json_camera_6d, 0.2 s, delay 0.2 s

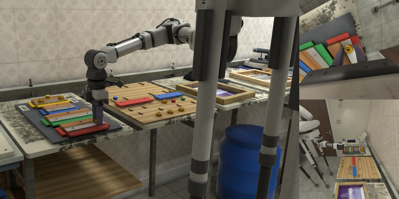R -191 74 1224, -2 96 29, 47 27 -84, 33. Base. Camera 478, 3 -96 -29
{"arm": {"position": [-0.191, 0.074, 1.224], "rotation": [0.880, -0.121, 0.459, 0.474, 0.268, -0.839], "gripper": 0.033}, "base": [0.000, 0.000, 0.000]}

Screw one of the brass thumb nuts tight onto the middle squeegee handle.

{"arm": {"position": [-0.191, 0.074, 1.224], "rotation": [0.989, -0.023, 0.146, 0.147, 0.291, -0.945], "gripper": 0.000}, "base": [0.000, 0.000, 0.000]}
